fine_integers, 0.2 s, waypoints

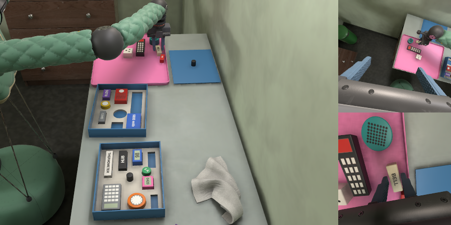R 844 141 31, 0 0 -100, 100 1 0, 30. L 583 386 478, 43 0 -90, 0 -100 0, 110. Base. Camera 659 -1447 966, 12 75 -65, 99 -14 2
84392,14066,3100,22091,22332,-6,3021,58342,38620,47806,-30620,0,-6969,11000,0,0,0

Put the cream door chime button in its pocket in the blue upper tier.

84388,14081,3025,22091,22333,-18,24,58373,38625,47790,-30624,1,-6966,11000,2,-1,-1
